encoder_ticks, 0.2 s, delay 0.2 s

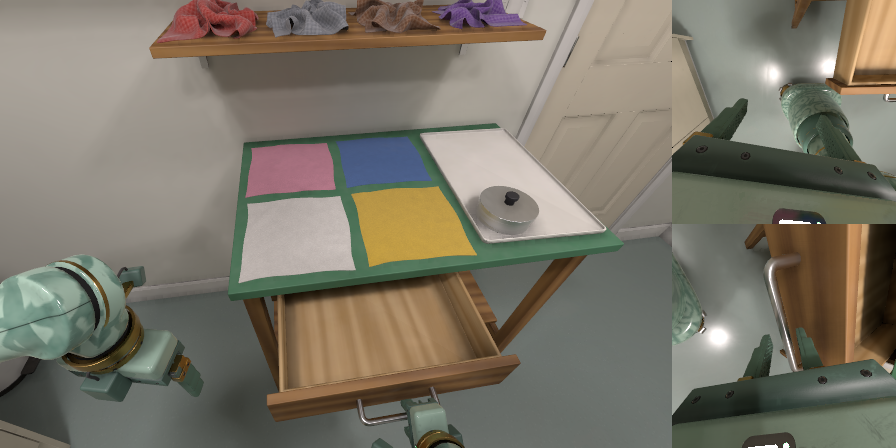R joints 2 41 -64 124 4 -87 11, 281 -163 732, 57 1 -82, 82 0 57, 34. L joints 65 56 -76 135 105 -113 99, 334 211 912, 1 0 -100, -24 -97 0, 97. Torso joints 335. Base. Head -8 45. Camera 148 -11 1373, 70 -10 -71, -14 -99 0
2066,2513,1325,3456,2088,1064,2171,34,2792,2686,1181,3582,3245,762,3180,97,335,0,0,2048,1957,2559

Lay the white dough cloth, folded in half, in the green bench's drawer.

2061,2514,1377,3572,2236,921,2147,34,2798,2635,1192,3514,3260,748,3013,93,335,0,0,2048,1956,2559
